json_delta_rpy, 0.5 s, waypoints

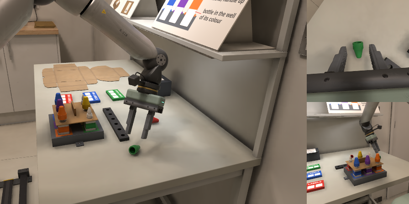R 532 -37 68, -35 -28 -89, -66 75 1, 44. Base. Camera 292 -695 465, 37 84 -39, 92 -38 5

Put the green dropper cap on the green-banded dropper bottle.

{"arm": {"position": {"x": -2.3, "y": -3.3, "z": -31.6}, "rotation": {"roll": -0.6, "pitch": 0.0, "yaw": -0.1}}}
